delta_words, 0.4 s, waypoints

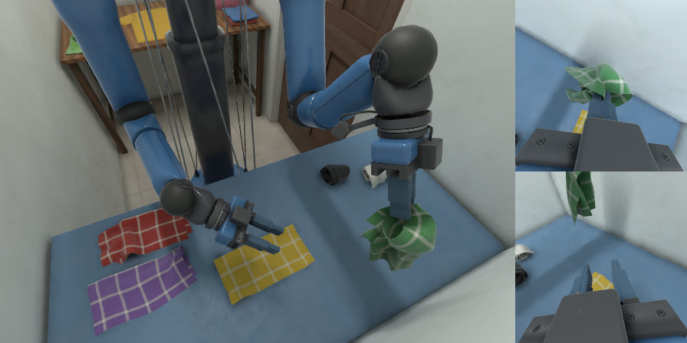R 50 531 217, 89 38 -24, -25 -1 -97, 33. L 238 349 196, 21 82 -53, -74 -23 -64, 2. Base. Camera 1444, 2 79 61, 100 -2 0

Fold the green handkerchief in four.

R right 5 up 5 away 10 tipnear 1 cw 4 tipright 2 L left 8 near 3 tipnear 3 ccw 11 tipleft 7 close 2 B500500500
